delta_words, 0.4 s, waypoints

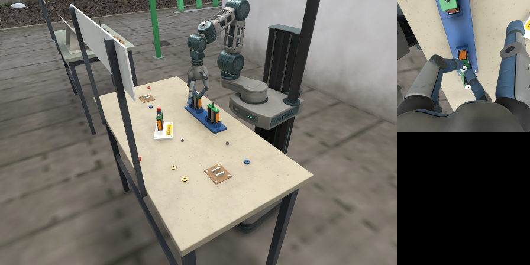R -18 606 1210, 0 100 0, -90 0 43, 9, tips 0 -14 157, 105 0 153, 0 14 158, -105 0 153. Base. Camera 732, -1 58 81, 100 2 0

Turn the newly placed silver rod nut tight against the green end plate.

R right 0 ccw 11 open 4t500497500i501500500m500503500r499500500 B500500500
